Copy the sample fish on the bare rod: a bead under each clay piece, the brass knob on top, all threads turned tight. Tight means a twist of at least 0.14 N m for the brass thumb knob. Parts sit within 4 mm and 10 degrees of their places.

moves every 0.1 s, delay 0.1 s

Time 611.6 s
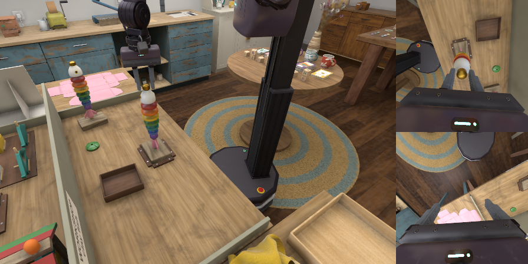C538 R458550554500600501513501401110e513473611 L460586413500600500406500465033e530499395

L502501502500448500500
L501500502500448500500e496502502
L502501502500452499500e496499503
L501499502500470500500
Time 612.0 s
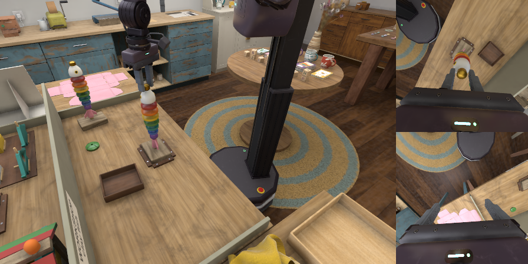C538 R458550554500600501513501401110e513473611 L460586413500600500460500408033e530499395

hold
hold
hold
L502500502500500500484
hold
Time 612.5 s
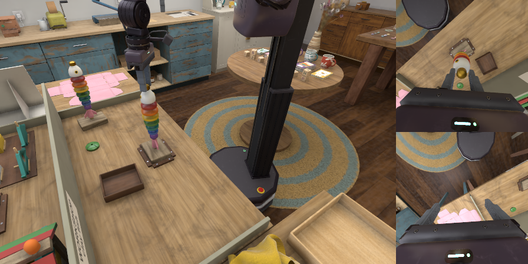C538 R458550554500600501513501401110e513473611 L460586413500600500485500401033e530499395

hold
hold
hold
hold
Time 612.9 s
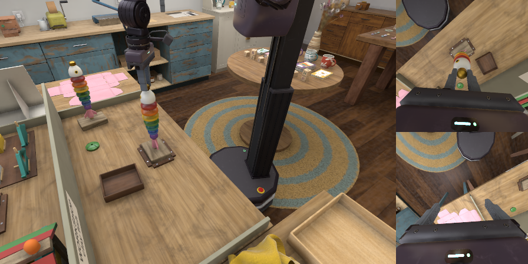C538 R458550554500600501513501401110e513473611 L460586413500600500485500401024e530499395

hold
L501500502500500500490
hold
hold
hold
